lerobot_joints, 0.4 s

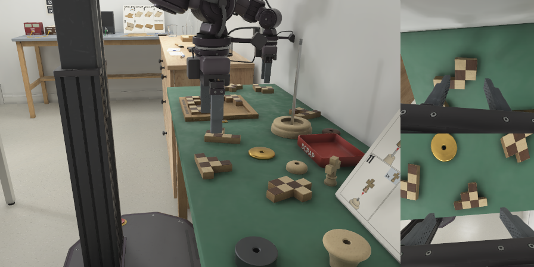R joints -39 -7 33 111 -44 -68 12, 184 -341 112, 0 0 -100, 0 -100 0, 110. L joints 17 11 -10 54 -36 -66 31, 492 232 55, -1 0 -100, -16 -99 0, 57. Torso joints 946. Base. Camera 73 -962 325, 13 92 -37, 99 -14 0
{"right_j1.pos": -38.9, "right_j2.pos": -7.4, "right_j3.pos": 33.0, "right_j4.pos": 111.1, "right_j5.pos": -44.3, "right_j6.pos": -68.3, "right_j7.pos": 11.6, "right_grip.pos": 100, "left_j1.pos": 17.5, "left_j2.pos": 11.2, "left_j3.pos": -10.4, "left_j4.pos": 54.0, "left_j5.pos": -35.7, "left_j6.pos": -65.9, "left_j7.pos": 30.8, "left_grip.pos": 52, "t1.pos": 945.6, "forward.pos": 0.0, "left.pos": 0.0, "turn_left.pos": 0.0}

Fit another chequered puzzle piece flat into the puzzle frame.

{"right_j1.pos": -38.9, "right_j2.pos": -7.4, "right_j3.pos": 33.0, "right_j4.pos": 111.1, "right_j5.pos": -44.3, "right_j6.pos": -68.3, "right_j7.pos": 11.6, "right_grip.pos": 100, "left_j1.pos": 18.6, "left_j2.pos": 11.0, "left_j3.pos": -11.0, "left_j4.pos": 50.9, "left_j5.pos": -32.8, "left_j6.pos": -63.8, "left_j7.pos": 31.1, "left_grip.pos": 52, "t1.pos": 945.6, "forward.pos": 0.0, "left.pos": -0.1, "turn_left.pos": 0.0}
